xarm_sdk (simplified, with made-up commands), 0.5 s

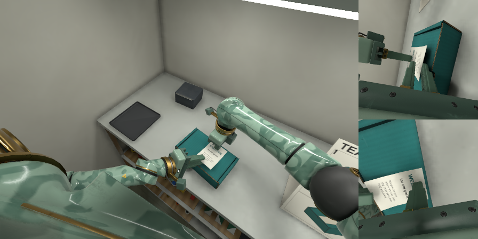R 463 71 928, -1 1 -100, 97 -25 -1, 0. L 371 107 937, 75 -55 -37, -38 9 -92, 14. Base. Camera 99 39 1488, 56 32 -76, 50 -87 0
right.set_servo_cartesian([463.3, 70.8, 928.0, -179.4, -0.3, 75.7])
right.set_gripper_position(0)
left.set_servo_cartesian([370.7, 106.9, 936.8, -111.8, -8.4, -123.3])
left.set_gripper_position(110)
base.move(0.0, 0.0, 0.0)

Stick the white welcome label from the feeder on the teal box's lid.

right.set_servo_cartesian([441.6, 76.6, 921.7, -179.4, -0.5, 75.7])
left.set_servo_cartesian([369.2, 108.4, 942.1, -111.8, -8.4, -123.4])
